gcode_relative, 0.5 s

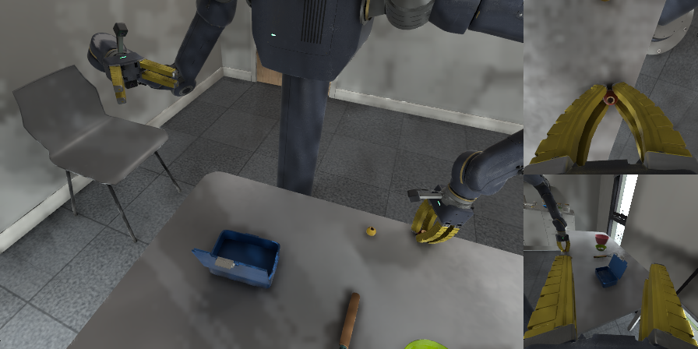R 389 -248 345, 30 95 -7, 95 -30 7, 110. L 215 454 6, 8 -15 -99, -89 -45 0, 8. Camera 843 300 674, -65 -35 -68, -48 88 0

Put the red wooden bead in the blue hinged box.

T2 G91 G1 X5.7 Y-6.8 Z17.0 A-2.6 B-2.5 C-1.0 S1.3
